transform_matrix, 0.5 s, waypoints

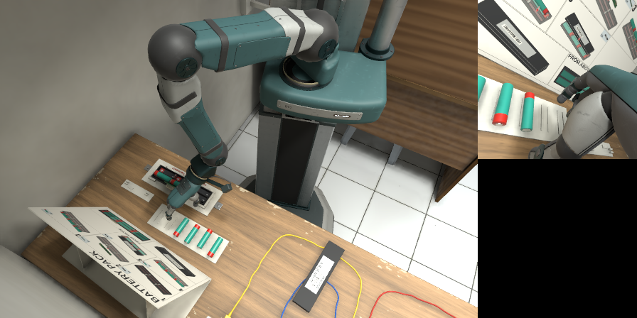R 354 -289 866, 4 -10 -99, 72 -68 10, 50, tips 15 2 124, 14 91 125, 7 44 74. Base. Camera 756 -7 1832, -54 -14 -83, -22 98 -2
matrix: 0.690 0.722 0.042 0.354 0.722 -0.685 -0.099 -0.289 -0.043 0.098 -0.994 0.866; gripper: 0.050; thumb: 0.015 0.002 0.124; index: 0.014 0.091 0.125; middle: 0.007 0.044 0.074
base: 0.000 0.000 0.000

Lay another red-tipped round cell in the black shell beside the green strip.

matrix: 0.291 0.952 -0.096 0.389 0.903 -0.307 -0.302 -0.285 -0.317 0.001 -0.948 0.853; thumb: 0.015 0.003 0.124; middle: 0.007 0.043 0.074
